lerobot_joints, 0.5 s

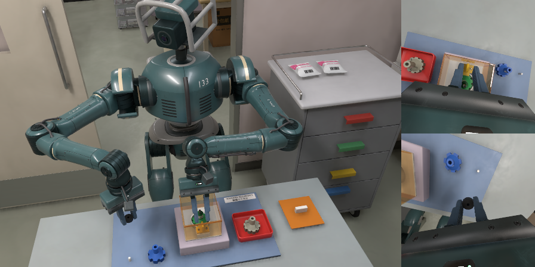R joints 89 50 -84 101 -89 95 22, 468 -229 125, 0 1 -100, 49 -87 -1, 24. L joints 82 13 -83 100 -127 93 83, 502 -17 117, 52 -1 -86, 0 -100 1, 22. Torso joints 327. Base. Camera 1170 -105 927, -79 11 -60, 17 99 -3
{"right_j1.pos": 89.4, "right_j2.pos": 49.7, "right_j3.pos": -83.6, "right_j4.pos": 101.2, "right_j5.pos": -89.1, "right_j6.pos": 95.3, "right_j7.pos": 22.4, "right_grip.pos": 22, "left_j1.pos": 82.4, "left_j2.pos": 13.4, "left_j3.pos": -83.1, "left_j4.pos": 100.2, "left_j5.pos": -127.4, "left_j6.pos": 92.7, "left_j7.pos": 83.4, "left_grip.pos": 20, "t1.pos": 327.1, "forward.pos": 0.0, "left.pos": 0.0, "turn_left.pos": 0.0}

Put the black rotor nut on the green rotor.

{"right_j1.pos": 92.5, "right_j2.pos": 32.5, "right_j3.pos": -81.8, "right_j4.pos": 96.2, "right_j5.pos": -86.5, "right_j6.pos": 99.0, "right_j7.pos": 23.7, "right_grip.pos": 0, "left_j1.pos": 84.7, "left_j2.pos": 29.6, "left_j3.pos": -77.0, "left_j4.pos": 114.1, "left_j5.pos": -120.7, "left_j6.pos": 96.3, "left_j7.pos": 79.5, "left_grip.pos": 56, "t1.pos": 327.1, "forward.pos": -0.1, "left.pos": 0.0, "turn_left.pos": 0.0}
